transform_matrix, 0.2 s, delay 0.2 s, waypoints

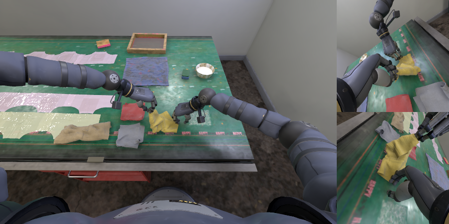R 502 -71 866, -1 -8 -100, 17 98 -8, 21, tips 15 29 124, 23 65 125, 6 65 125, -10 40 66, -21 40 60. L 503 93 973, 1 -7 -100, -17 98 -7, 0, tips 17 -43 122, 24 -54 125, 7 -53 124, -10 -43 56, -22 -42 51. Base. Head 0 55. Camera 122 0 1499, 57 0 -82, 0 -100 0
right matrix: -0.985 0.171 -0.014 0.502 0.171 0.982 -0.079 -0.071 0.001 -0.080 -0.997 0.866; gripper: 0.021; thumb: 0.015 0.029 0.124; index: 0.023 0.065 0.125; middle: 0.006 0.065 0.125; ring: -0.010 0.040 0.066; little: -0.021 0.040 0.060
left matrix: -0.985 -0.170 0.007 0.503 -0.170 0.983 -0.066 0.093 0.004 -0.066 -0.998 0.973; gripper: 0.000; thumb: 0.017 -0.043 0.122; index: 0.024 -0.054 0.125; middle: 0.007 -0.053 0.124; ring: -0.010 -0.043 0.056; little: -0.022 -0.042 0.051
base: 0.000 0.000 0.000
head: 0.001 0.960

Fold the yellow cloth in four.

right matrix: -0.983 0.181 -0.014 0.514 0.182 0.979 -0.093 -0.089 -0.003 -0.094 -0.996 0.864; gripper: 0.020; index: 0.023 0.063 0.125; middle: 0.006 0.064 0.126
left matrix: -0.987 -0.159 0.004 0.504 -0.159 0.986 -0.056 0.093 0.005 -0.056 -0.998 0.972; thumb: 0.018 -0.057 0.116; index: 0.022 -0.045 0.121; middle: 0.005 -0.046 0.120; ring: -0.010 -0.043 0.055
head: -0.004 0.959
